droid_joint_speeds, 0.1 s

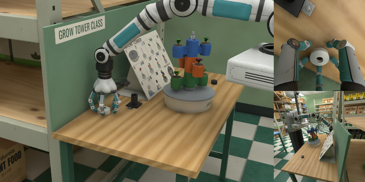R joints -19 76 55 1 49 -65, 707 226 18, 0 1 -100, 10 99 0, 73, tips 0 -47 147, 42 -14 147, 26 36 147, -25 35 147, -42 -14 147. Torso joints 713. Base. Camera -259 1232 655, 57 -73 -37, -78 -62 2

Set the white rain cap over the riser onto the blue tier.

[0.00, 0.00, 0.00, 0.00, 0.00, 0.00, 0.63, 0.000, 0.030, -0.020, -0.085, 0.028, -0.030, -0.050, -0.072, -0.030, 0.057, -0.072, -0.030, 0.085, 0.025, -0.030, 0.000, 0.000, 0.000, 0.00]
